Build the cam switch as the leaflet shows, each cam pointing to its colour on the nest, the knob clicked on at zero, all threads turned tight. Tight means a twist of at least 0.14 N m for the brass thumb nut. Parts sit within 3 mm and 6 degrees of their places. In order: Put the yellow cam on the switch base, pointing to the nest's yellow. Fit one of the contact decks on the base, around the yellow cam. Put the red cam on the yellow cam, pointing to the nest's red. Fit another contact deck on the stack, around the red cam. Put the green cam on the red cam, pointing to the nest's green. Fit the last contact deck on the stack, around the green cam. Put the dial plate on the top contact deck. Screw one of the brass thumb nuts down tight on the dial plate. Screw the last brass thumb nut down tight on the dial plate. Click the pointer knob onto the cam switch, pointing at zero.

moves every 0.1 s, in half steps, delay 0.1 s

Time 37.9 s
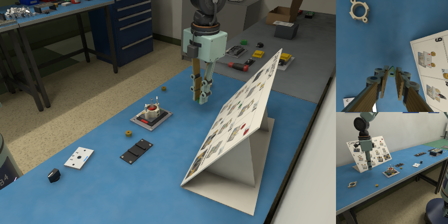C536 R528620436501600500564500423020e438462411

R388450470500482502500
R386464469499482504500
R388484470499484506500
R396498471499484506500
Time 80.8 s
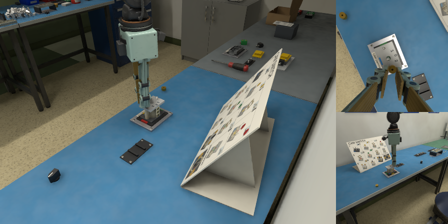C536 R479613418501600500531500405020e394455381

R501502504502578500500
R501502504502578500500
R503502505502576500500
R503502505500578500500
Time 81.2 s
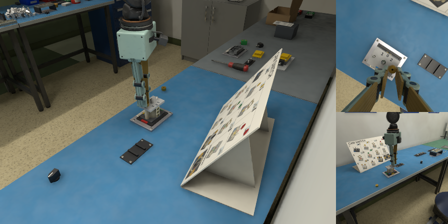C536 R479614419500600500472500404020e394455382

R503502503500574500510
R502502500502548500505
hold
R500500500
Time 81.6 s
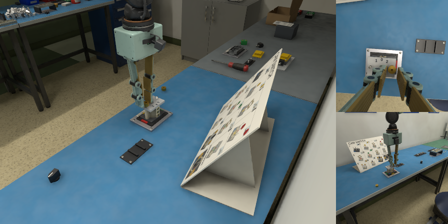C536 R480614419500600500434499425029e395456382

hold
hold
R498490498500466500500
R499482496500434500500
R497486495500424498500
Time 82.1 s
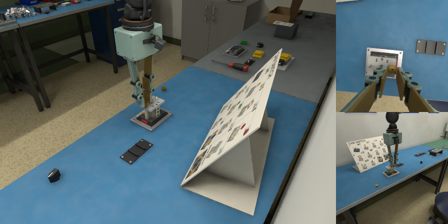C536 R479613419500600500442500418025e394456382

R499496496500424500500
R499500494498422500500
R501500494498422500500
R499500496500424500500
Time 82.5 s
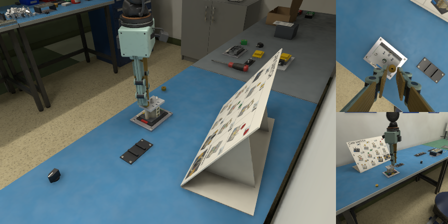C536 R479611418500600500498500400025e393454381

R503500497500424500500
R503500495500422500500
R503500497500422500500
R503500497500424500500
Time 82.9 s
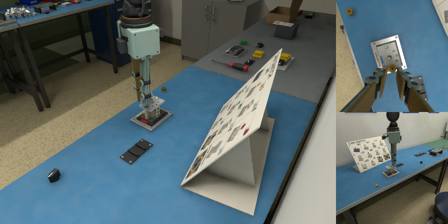C536 R480611417500600500555500416025e393454380

R503500497498424500500
R505500497498424500500
R504500499500424500500
R506500499500422500500
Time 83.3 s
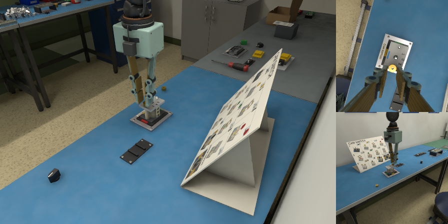C536 R480611416500600500592500461025e394455380

R506500499500422500500
R506502501500422500500
R506500501500420500500
R505498503500420498500
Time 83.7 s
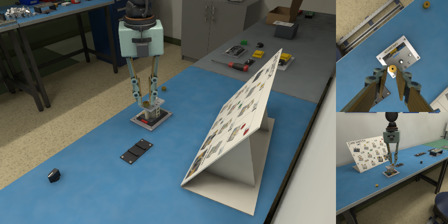C536 R481611416500600500598500520025e395455380

R505500503500420498500
R503502503500420500500
R503508503500432500500
R502512502500464500500
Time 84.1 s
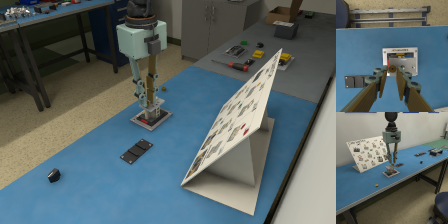C536 R483611417500600500567500574025e395456380

R500512500500490500491
R500508500
hold
hold
